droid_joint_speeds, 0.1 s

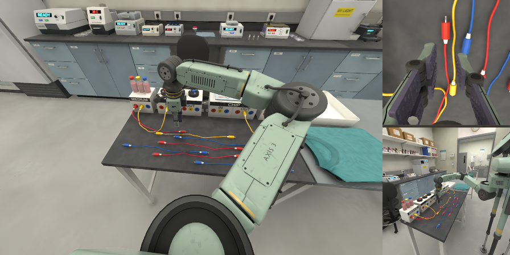R joints 44 108 -83 110 109 -90 154, 664 112 83, 0 0 -100, -100 -6 0, 24. Torso joints 581. Base. Head 5 47. Camera 235 7 510, 68 6 -73, 9 -100 0

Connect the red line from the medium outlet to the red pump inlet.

[0.04, -0.19, -0.21, 0.12, -0.25, 0.15, 0.01, 0.85, 0.000, 0.000, 0.000, 0.00, 0.00, 0.00]
